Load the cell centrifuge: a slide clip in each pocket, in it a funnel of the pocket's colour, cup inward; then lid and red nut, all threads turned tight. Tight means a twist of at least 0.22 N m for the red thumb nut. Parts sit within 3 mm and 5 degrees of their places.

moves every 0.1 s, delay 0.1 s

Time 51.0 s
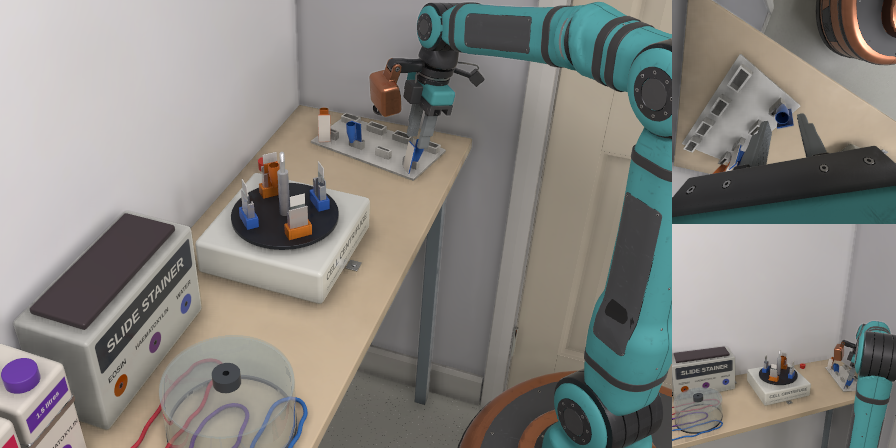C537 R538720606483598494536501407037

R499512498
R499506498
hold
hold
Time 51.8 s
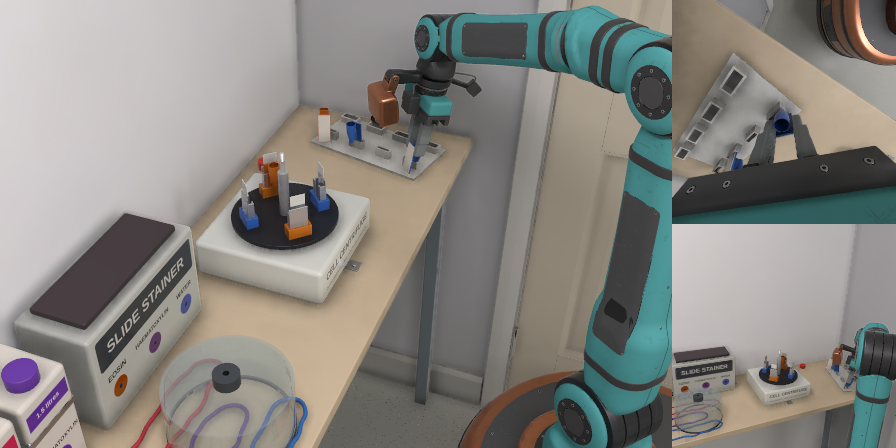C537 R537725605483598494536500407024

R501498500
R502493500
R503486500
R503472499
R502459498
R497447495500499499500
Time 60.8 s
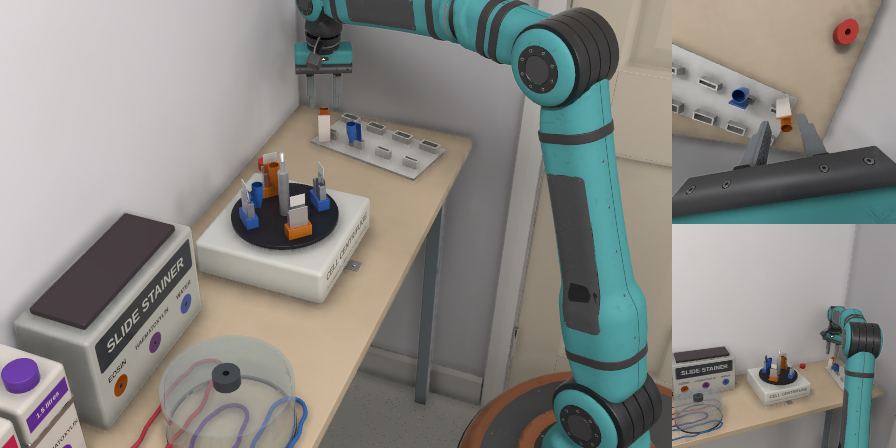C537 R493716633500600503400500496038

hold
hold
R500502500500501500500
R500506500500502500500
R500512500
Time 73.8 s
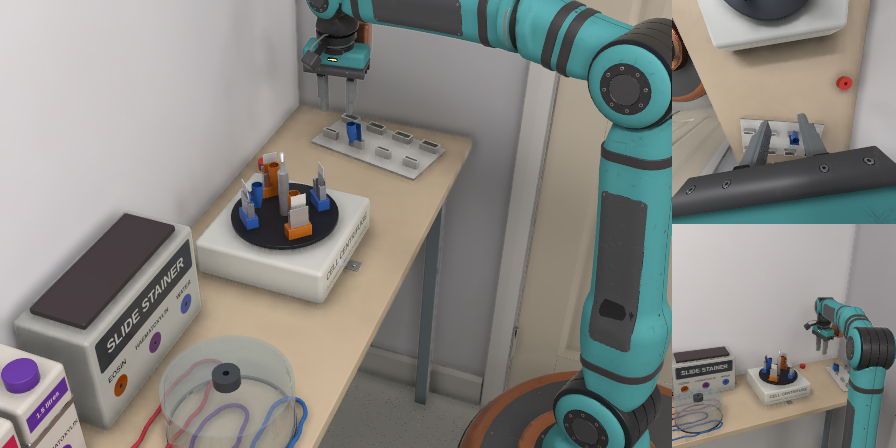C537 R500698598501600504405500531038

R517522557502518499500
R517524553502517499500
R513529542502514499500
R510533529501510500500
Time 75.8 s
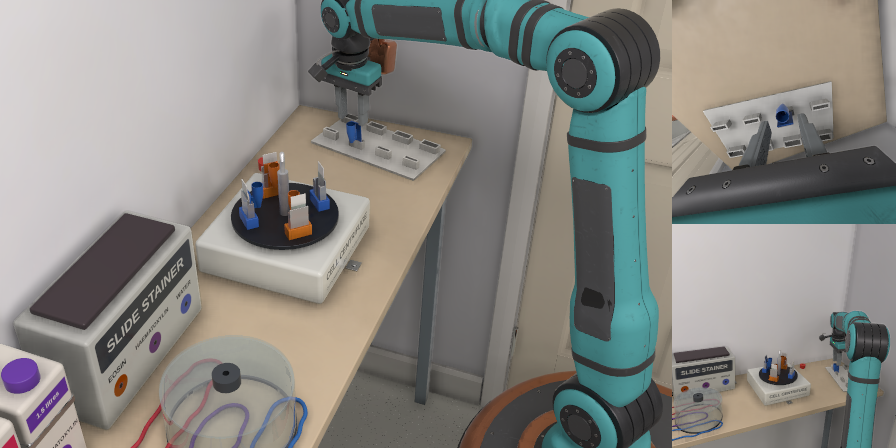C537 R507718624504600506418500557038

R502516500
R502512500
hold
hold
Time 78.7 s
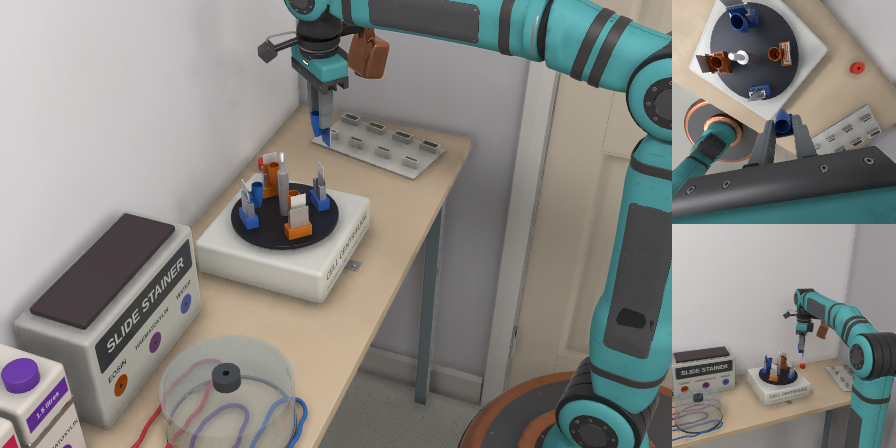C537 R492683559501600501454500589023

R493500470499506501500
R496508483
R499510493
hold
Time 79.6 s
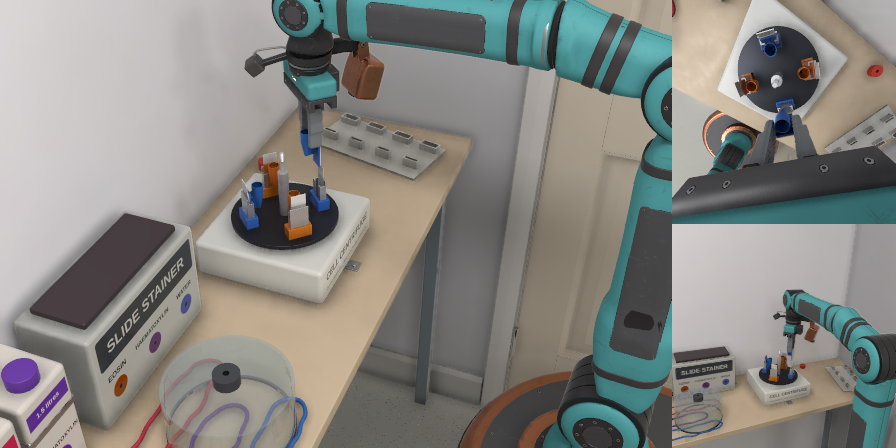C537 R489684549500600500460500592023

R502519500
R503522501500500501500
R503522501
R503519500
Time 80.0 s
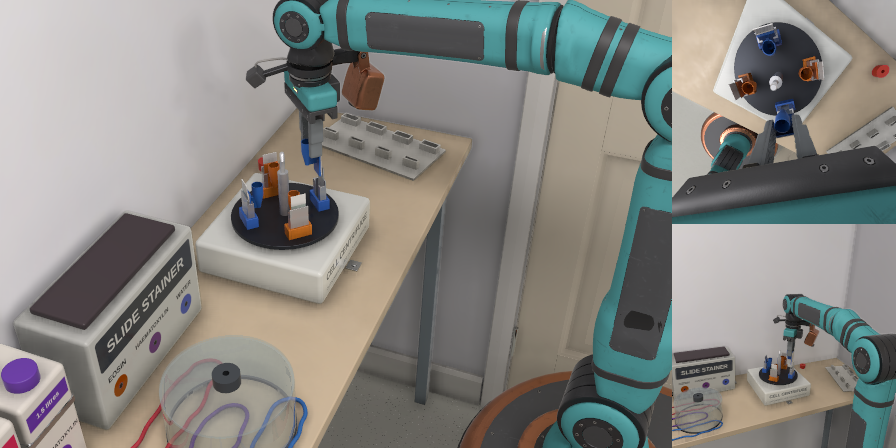C537 R489691549500600500460500592023

R502517499
R501518499
R500519500
R500521500
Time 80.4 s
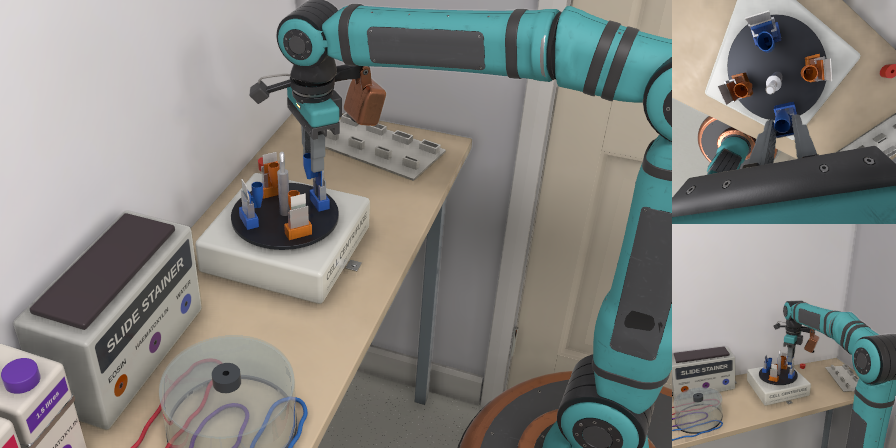C537 R490698549499600500460500592023

R500521500
R501521500
R501519500
R501517500
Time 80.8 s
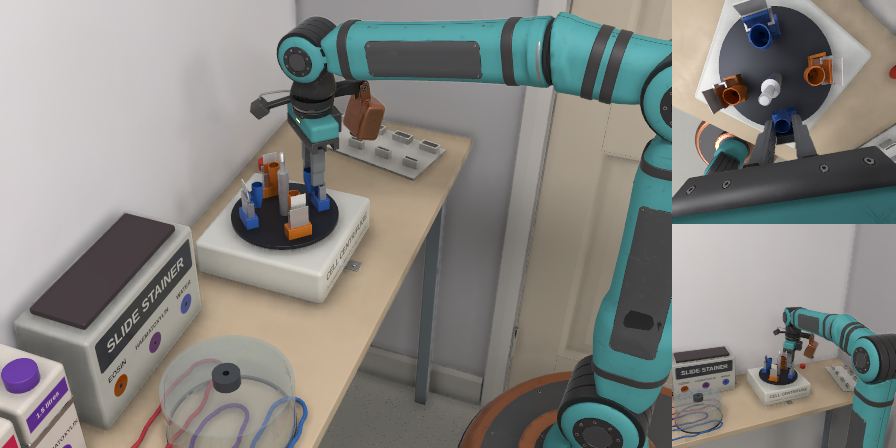C537 R490705549499600500460500592024

R500516499
hold
hold
R501512500
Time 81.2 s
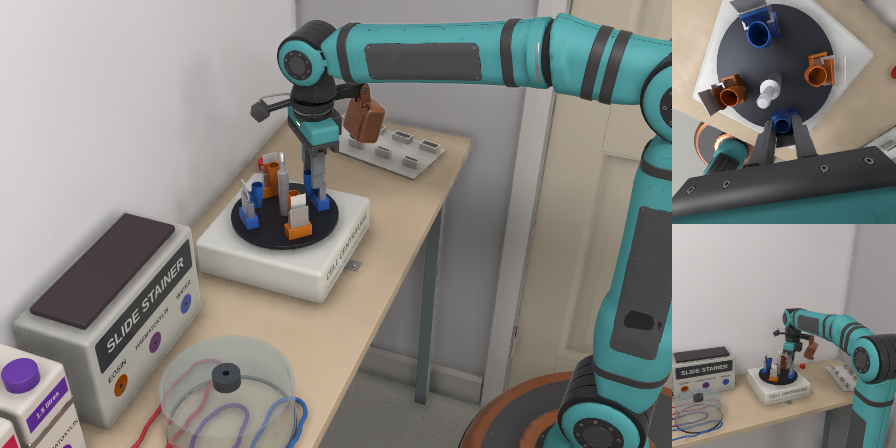C537 R490705549500600500460500592023

R501508500
R501504500
R501500500500500500510
hold
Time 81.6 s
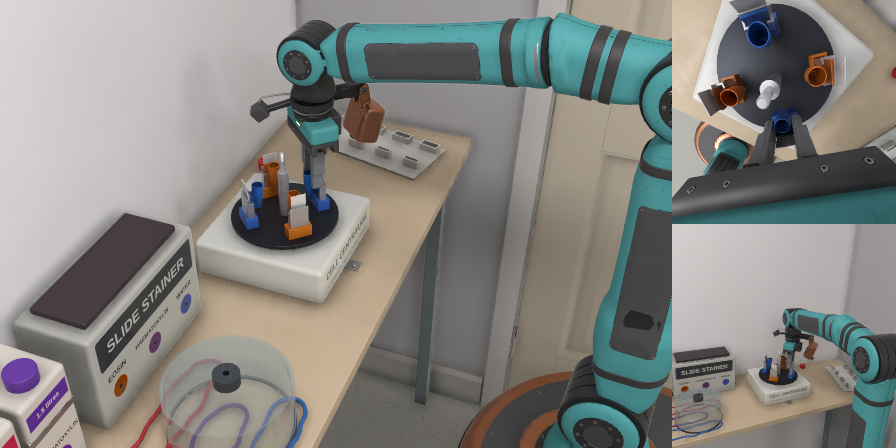C537 R490705549500600500460500592023

hold
R501498499
R501496499
R501492499
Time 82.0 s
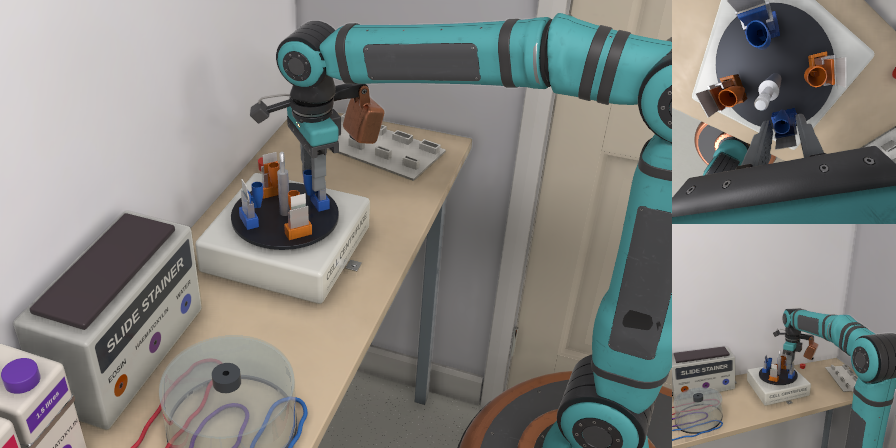C537 R490705549500600500460500592033

R501486499
R501473499
R501460498
R500449494
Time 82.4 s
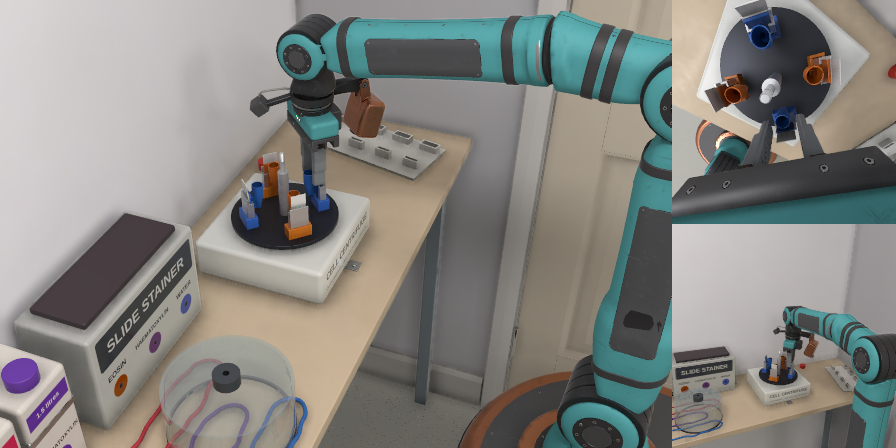C537 R490701549500600500460500592033

R498445488
R494453475
R490466462500499500500
R487484450500498500500
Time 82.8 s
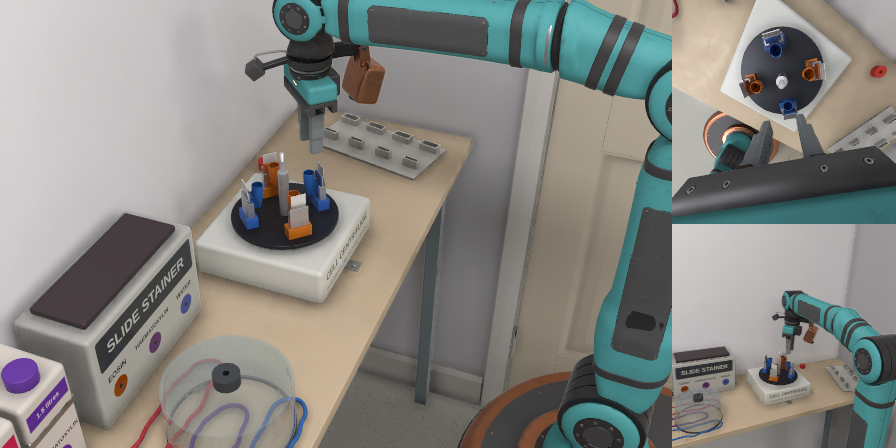C537 R488682544500600500460500592033

R485498443500498500524
R484509440500498500500
R484514439499498501500
R484516439499497501500
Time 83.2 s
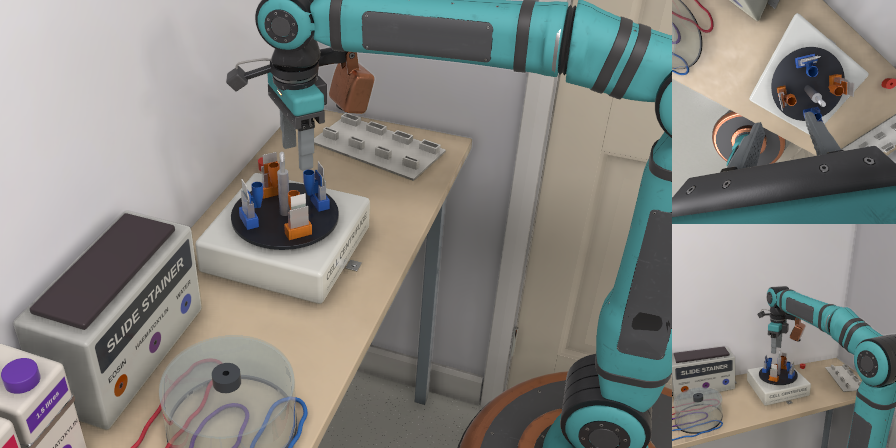C537 R484680527500600501458499591057

R484515440
R484516440499498500500
R484516440499498500500
R484516439499498500500
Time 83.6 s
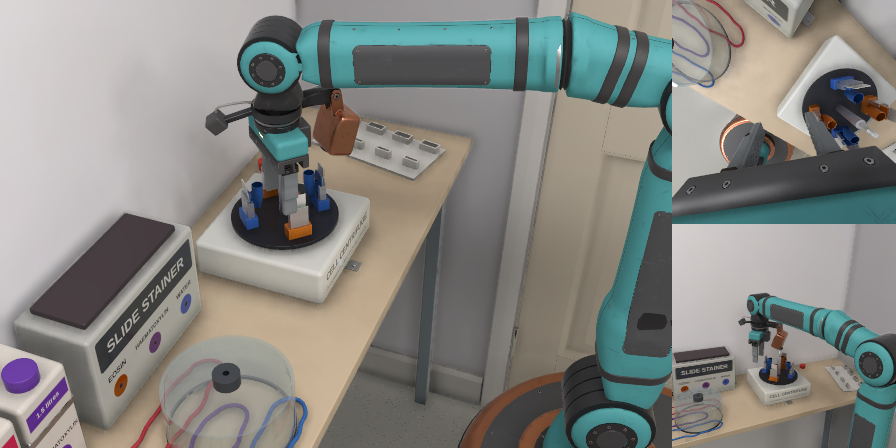C537 R478686506500600500456499590057

R484515439500498500500
R484516440500498500500
R483516440499497500500
R483516440
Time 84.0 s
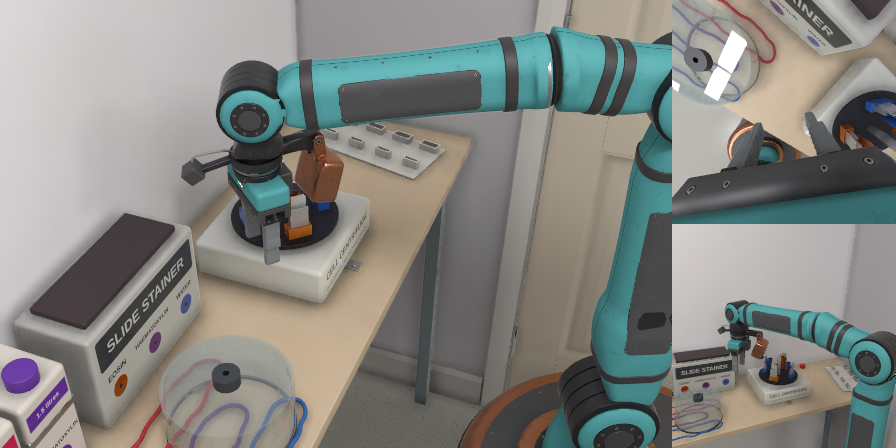C537 R472692482500600501454499589057

R483516440499498500500
R484516440499498500500
R484516442499498500500
R487518450499498500500
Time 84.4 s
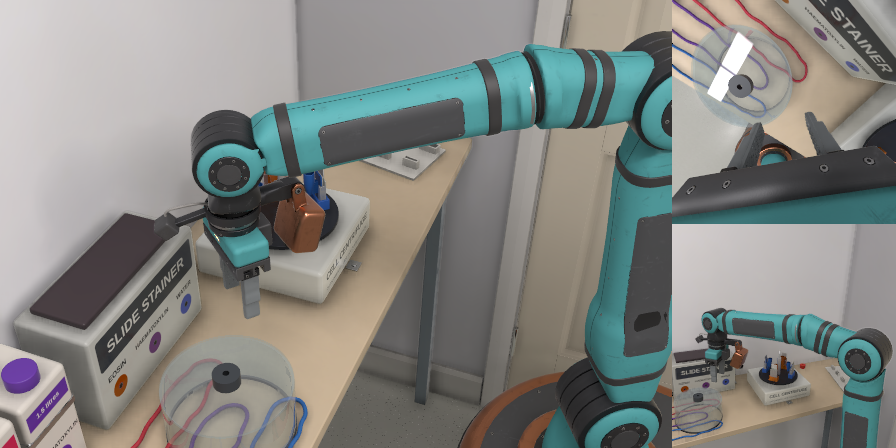C537 R467697464500600501451500587057

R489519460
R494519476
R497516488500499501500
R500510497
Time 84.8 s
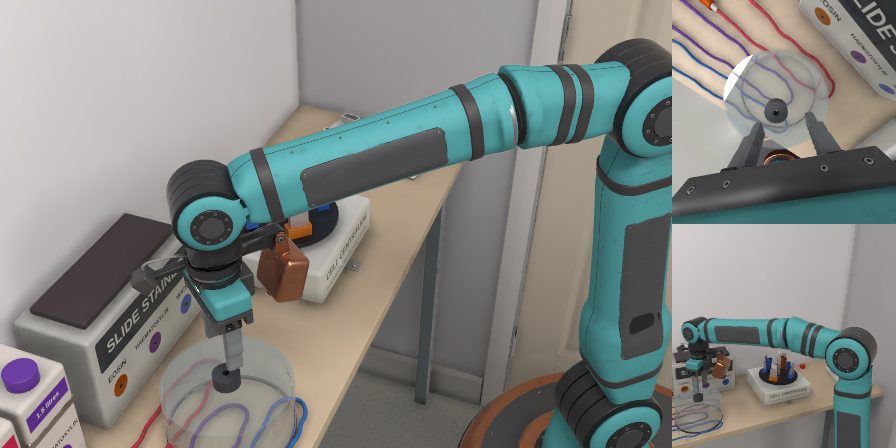C537 R462705448500600500450500587057

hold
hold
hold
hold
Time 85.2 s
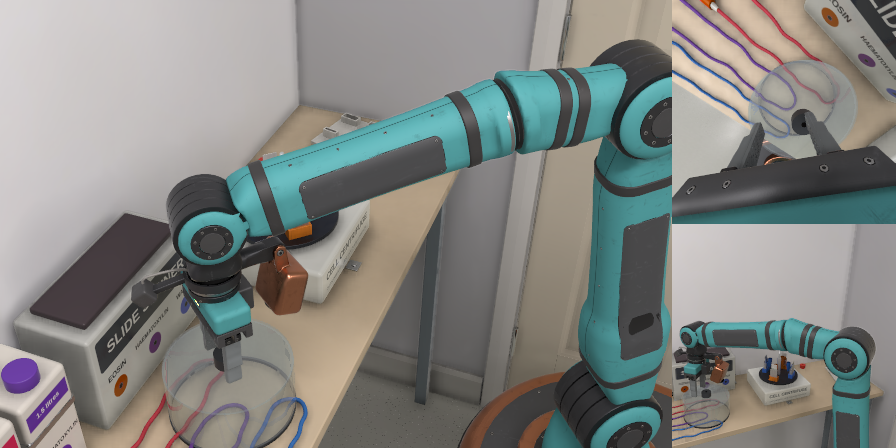C537 R462707447500600501449499586057

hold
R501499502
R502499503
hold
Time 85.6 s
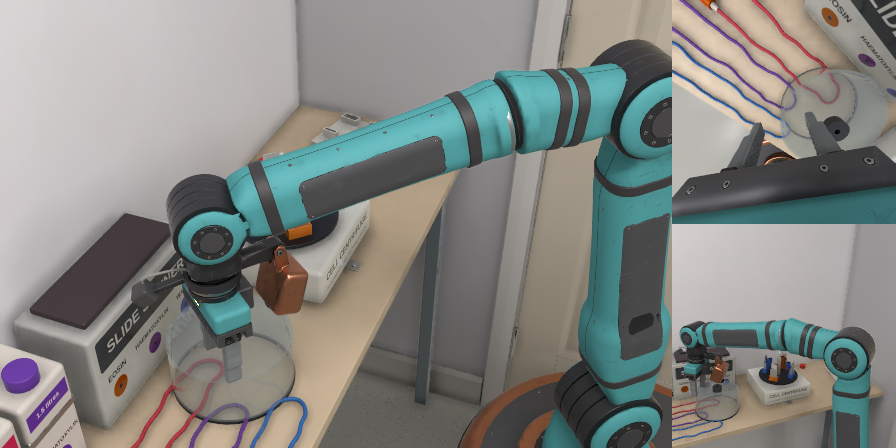C537 R462707448500600501449499586057

hold
hold
R500498505
R500496511
R500494523499499500500
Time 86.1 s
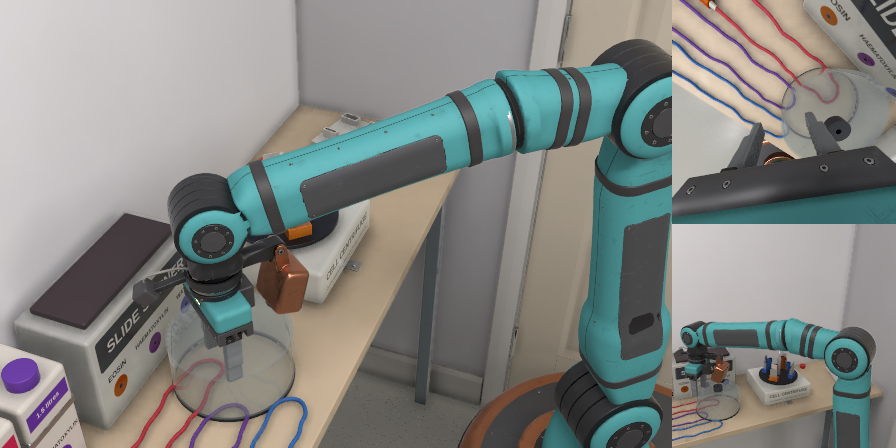C537 R462707449500600501449499586057

R501491533
R501489542500499500500
R501489545500499500500
R500494541
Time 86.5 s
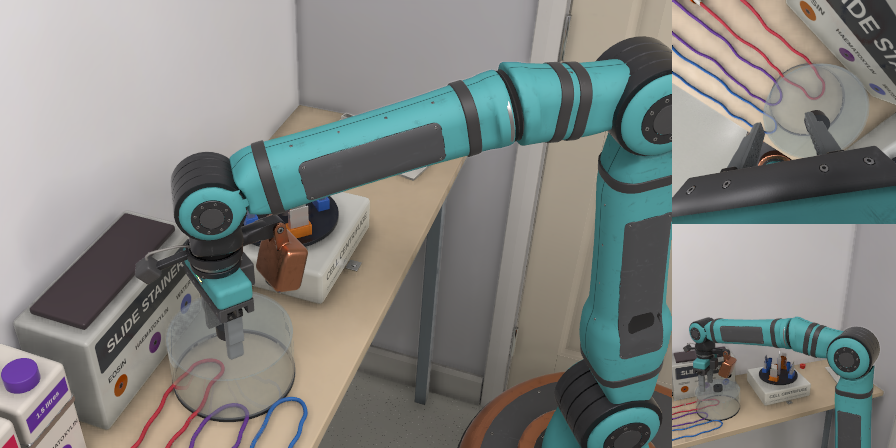C537 R462705458500600500448500586057

R500501532500499500500
R500508519
R501510509
R501507503
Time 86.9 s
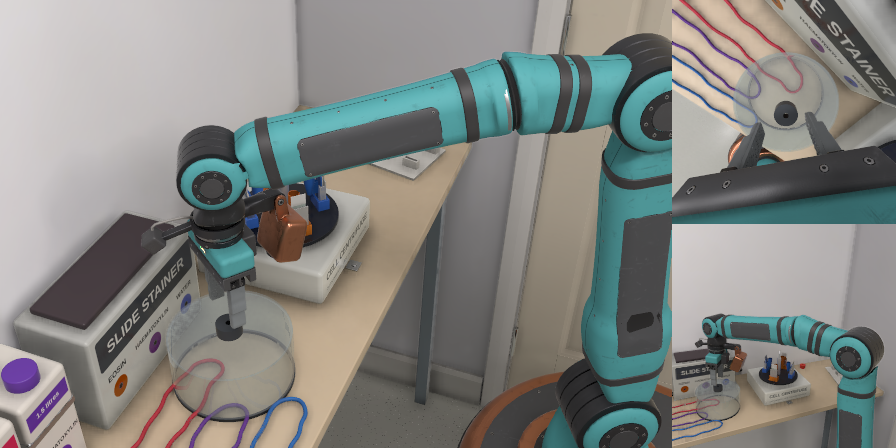C537 R462705470500600499447501585057

R501503501
hold
hold
hold
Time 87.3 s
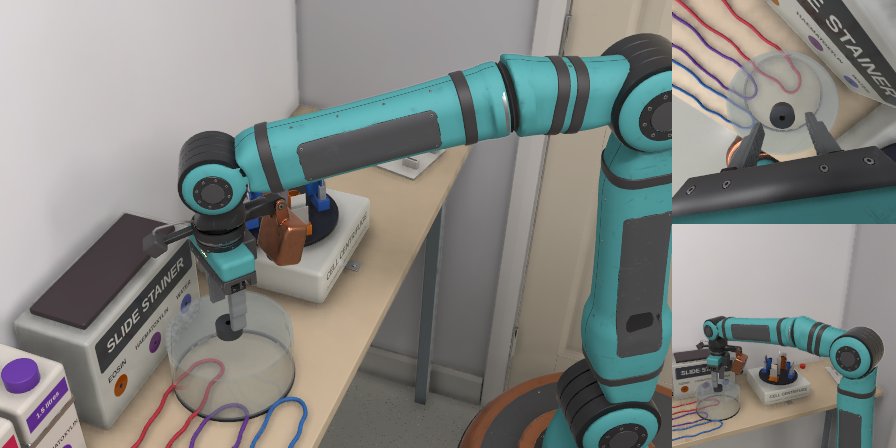C537 R461707471500600500447500585057

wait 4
R501502499
R501506498
R501512498
R501516499
R501516500
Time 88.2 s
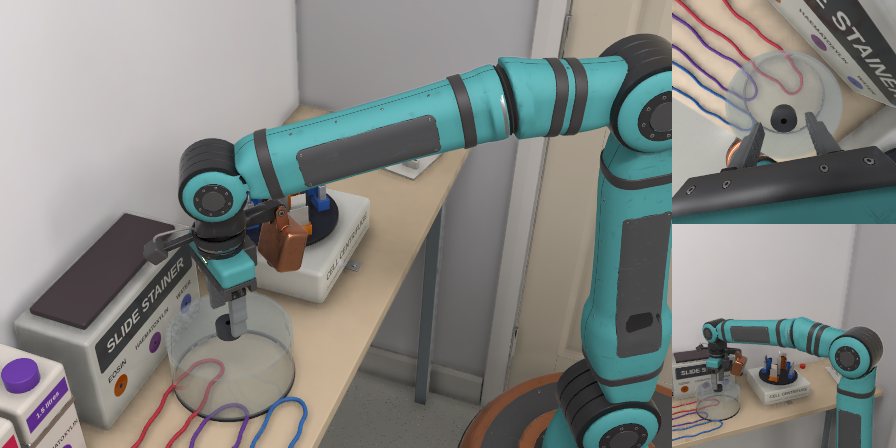C537 R462710470500600500447500585057

R501512500
R501506500
hold
hold
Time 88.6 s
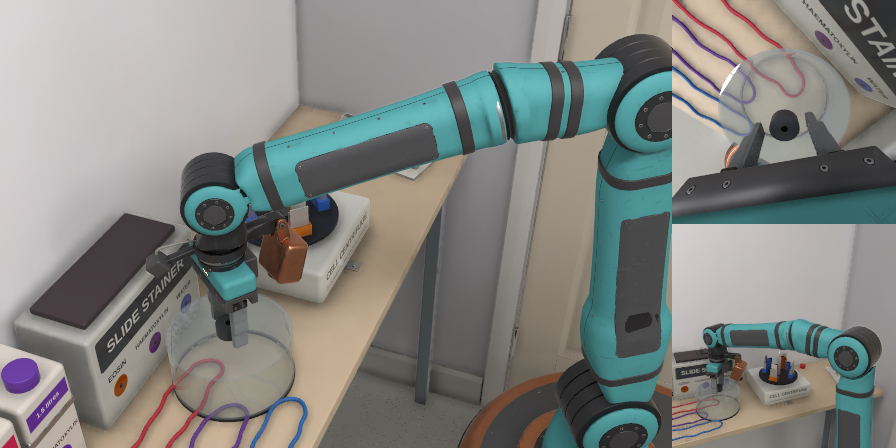C537 R461714470500600500447500585057

R501499501500500500460
R501499501500500500460
R501499501500500500460
R501499500500500500490
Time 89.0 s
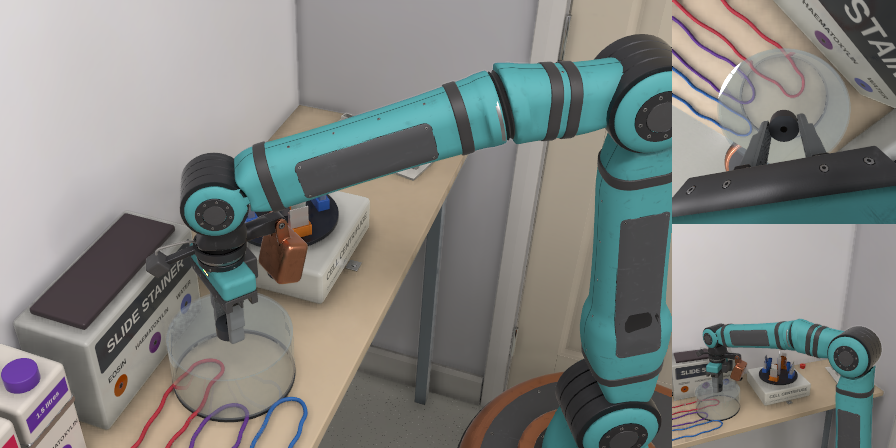C537 R462714470500600500447500585037

R501498500500500500490
R501493500500500500490
R501485500
R501470500
R501457501
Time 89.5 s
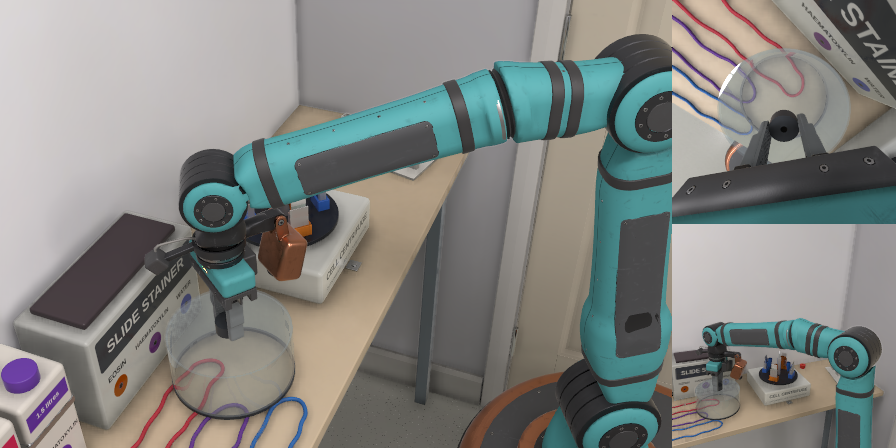C537 R461710470500600500447500585037

R501444501
R501437502
R502434505
R503435511
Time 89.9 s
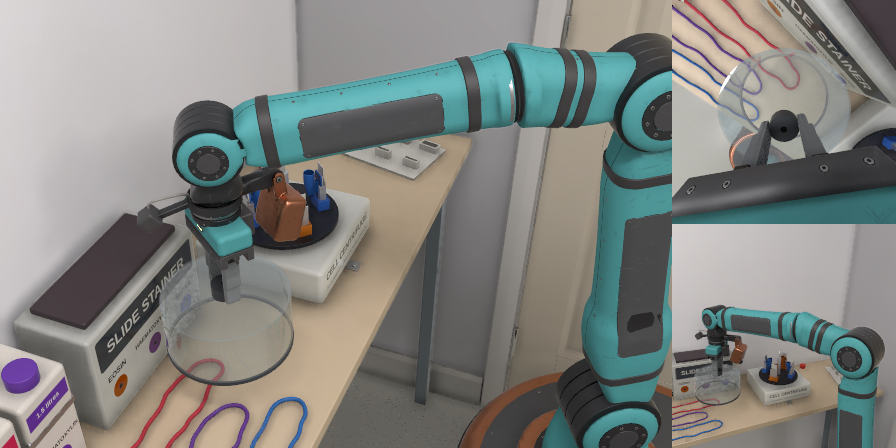C537 R462690470500600500447500585037

R506440522
R509446533
R511456545
R513465553
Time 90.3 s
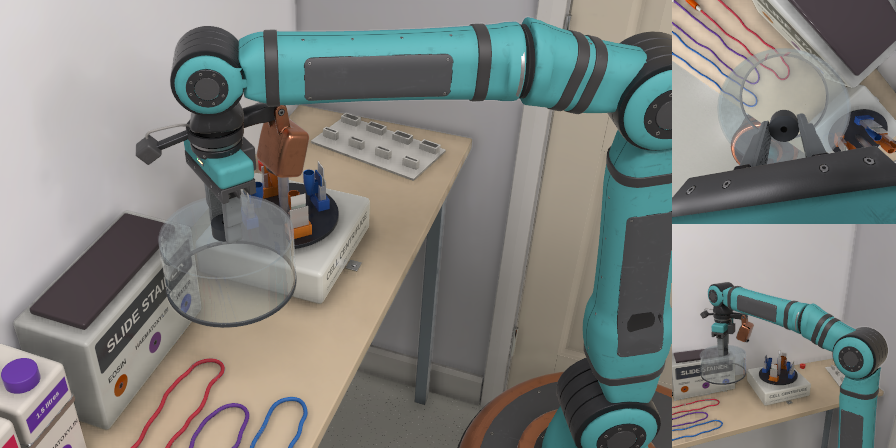C537 R463673478500600500447500585037

R514473558
R515478561
R515480562
R515481562
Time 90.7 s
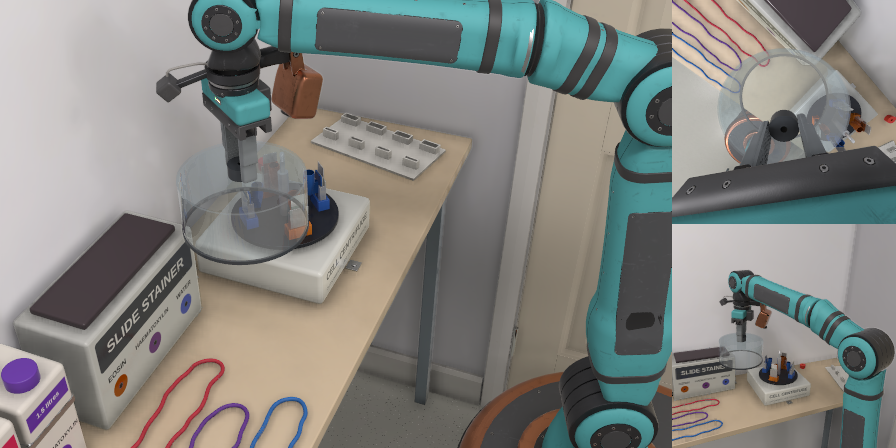C537 R468662501500600499447501585037

R515481562
R515482562
R515484563
R515489562
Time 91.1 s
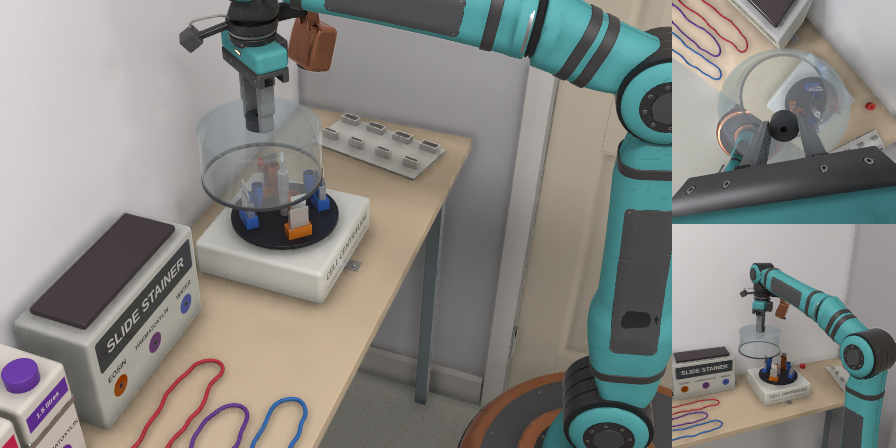C537 R473656523500600499447501585037

R514501557
R512516550501500500500
R509536536
R506550523
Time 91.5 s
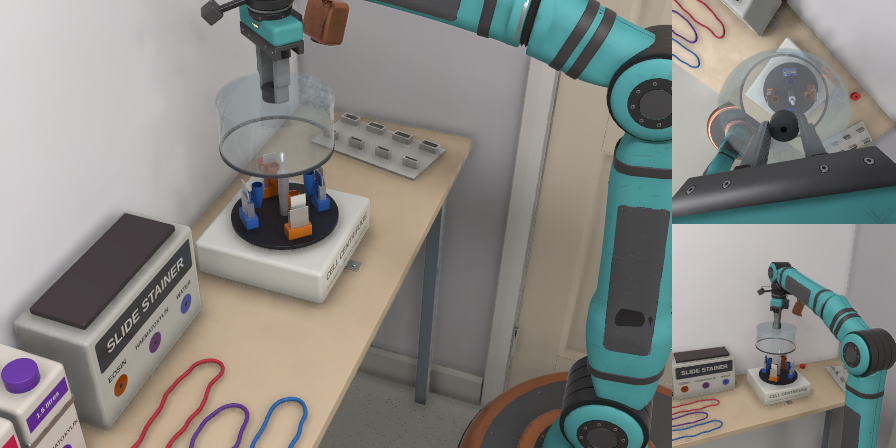C537 R477661541500600499447500585037

R503556510
R502552503
R501539500
R501525499
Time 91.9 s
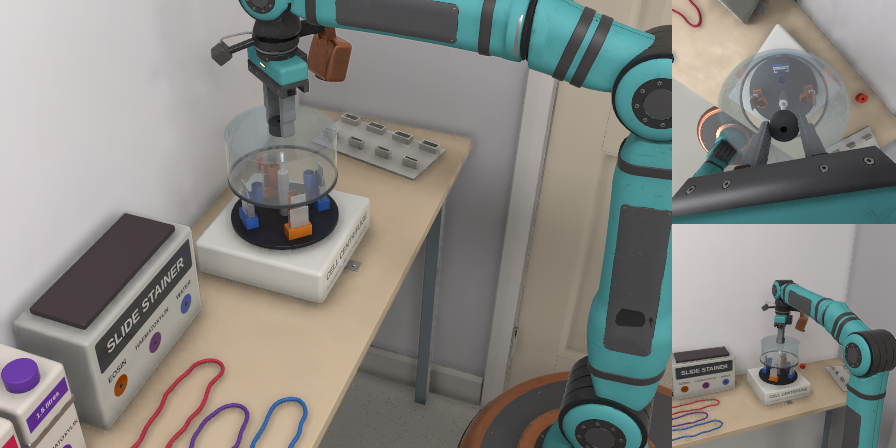C537 R477678544500600500447500585037

R501512499
hold
hold
hold
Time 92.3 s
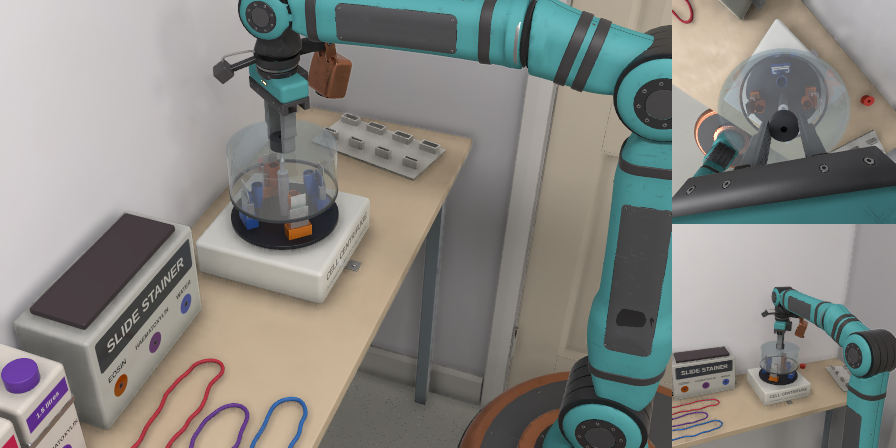C537 R477683544500600500447500585037

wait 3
R500498499
hold
hold
R501500499
R501503499500499500500
R501505499500493500500
R501505499500486500500
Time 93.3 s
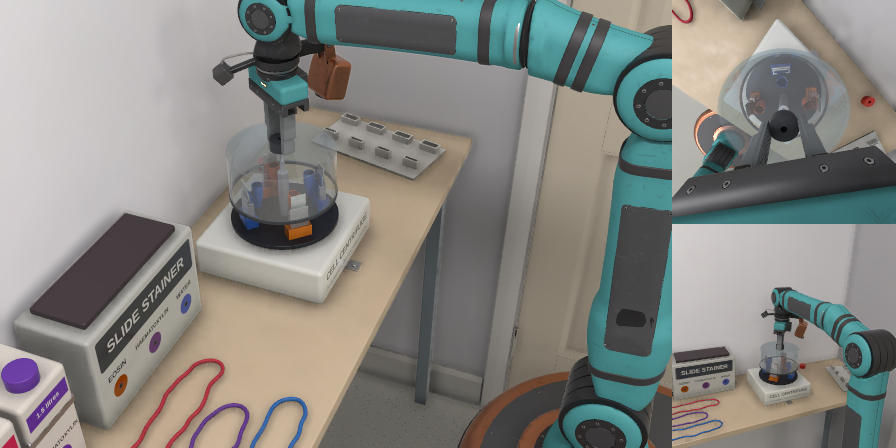C537 R477684544500600500445500584037

R501505499500480501500
R501507499500479501500
R501508499500479500500
R501508500500479500500
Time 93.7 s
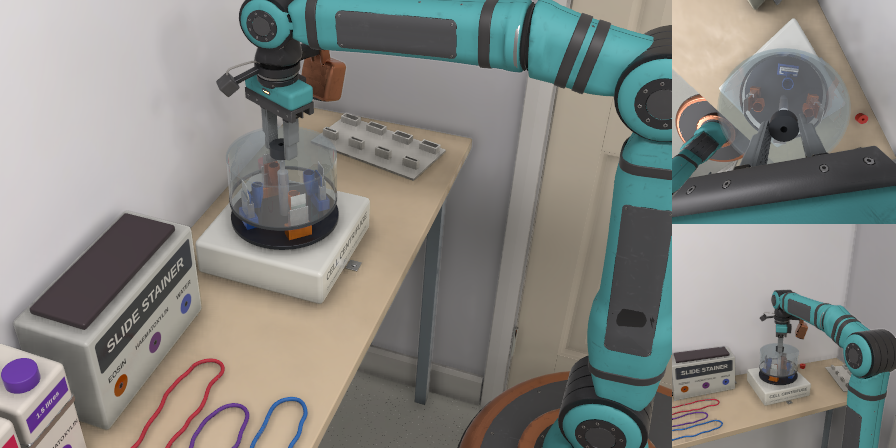C537 R477687544500600500426500568037

R501505500500479500500
R501502500500479500500
R501501499501479500500
R501501499501479500500
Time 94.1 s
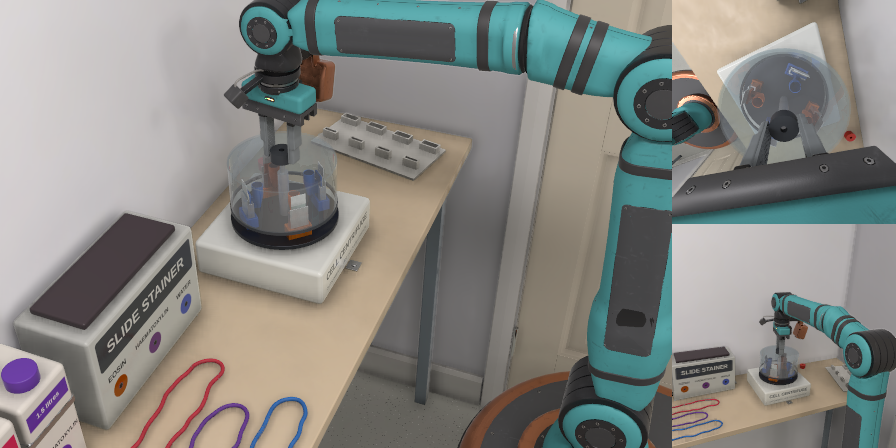C537 R477689544500600500413500549037

R501500499500479501500
R501499499500479500500
R501499500500479500500
R501499500500481500500
